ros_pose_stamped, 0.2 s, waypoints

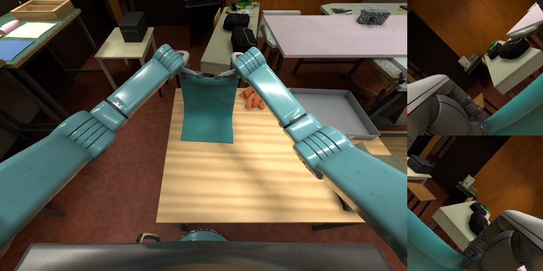R 712 -120 958, 34 -2 -94, 94 -6 34, 0, tips 15 36 125, 22 52 126, 6 50 125. L 725 73 956, 34 -2 -94, -94 6 -34, 0, tips 15 -35 125, 22 -51 126, 8 -50 125. Base. Head 0 55. Camera 140 0 1353, 57 0 -82, 0 -100 0
right_pose: {position: {x: 0.7120, y: -0.1198, z: 0.9577}, orientation: {x: 0.717, y: 0.675, z: 0.119, w: 0.128}}
right_gripper: {position: 0.0003}
right_thumb: {thumb_x: 0.0154, thumb_y: 0.0358, thumb_z: 0.1249}
right_index: {index_x: 0.0217, index_y: 0.0517, index_z: 0.1261}
right_middle: {middle_x: 0.0063, middle_y: 0.0504, middle_z: 0.1249}
left_pose: {position: {x: 0.7250, y: 0.0726, z: 0.9563}, orientation: {x: -0.675, y: 0.717, z: -0.125, w: 0.119}}
left_gripper: {position: 0.0000}
left_thumb: {thumb_x: 0.0154, thumb_y: -0.0355, thumb_z: 0.1247}
left_index: {index_x: 0.0215, index_y: -0.0509, index_z: 0.1257}
left_middle: {middle_x: 0.0082, middle_y: -0.0496, middle_z: 0.1246}
base: {forward: 0.0000, left: 0.0000, turn_left: 0.000}
head: {pan: 0.000, tilt: 0.961}

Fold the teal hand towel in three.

right_pose: {position: {x: 0.7060, y: -0.1198, z: 0.9577}, orientation: {x: 0.717, y: 0.675, z: 0.119, w: 0.128}}
right_gripper: {position: 0.0000}
right_thumb: {thumb_x: 0.0195, thumb_y: 0.0720, thumb_z: 0.1072}
right_index: {index_x: 0.0183, index_y: 0.0271, index_z: 0.1138}
right_middle: {middle_x: 0.0051, middle_y: 0.0400, middle_z: 0.1186}
left_pose: {position: {x: 0.7190, y: 0.0726, z: 0.9563}, orientation: {x: -0.675, y: 0.717, z: -0.125, w: 0.119}}
left_thumb: {thumb_x: 0.0198, thumb_y: -0.0716, thumb_z: 0.1070}
left_index: {index_x: 0.0185, index_y: -0.0278, index_z: 0.1136}
left_middle: {middle_x: 0.0049, middle_y: -0.0395, middle_z: 0.1183}
head: {pan: -0.002, tilt: 0.960}
